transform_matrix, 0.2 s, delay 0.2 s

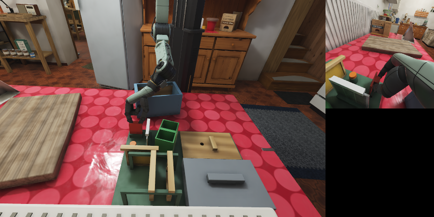R 430 424 82, 23 38 -90, 87 -50 1, 7, tips 20 38 148, 21 75 150, 8 52 87, -13 49 77. Base. Camera 600 904 539, -43 -67 -60, -86 50 5
matrix: 0.446 0.866 0.228 0.430 0.777 -0.501 0.381 0.424 0.444 0.007 -0.896 0.082; gripper: 0.007; thumb: 0.020 0.038 0.148; index: 0.021 0.075 0.150; middle: 0.008 0.052 0.087; ring: -0.013 0.049 0.077
base: 0.000 0.000 0.000

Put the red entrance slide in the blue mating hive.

matrix: 0.446 0.866 0.228 0.429 0.777 -0.501 0.381 0.423 0.444 0.007 -0.896 0.119; gripper: 0.000; thumb: 0.022 0.057 0.143; index: 0.024 0.058 0.145; middle: 0.008 0.052 0.080; ring: -0.013 0.049 0.072
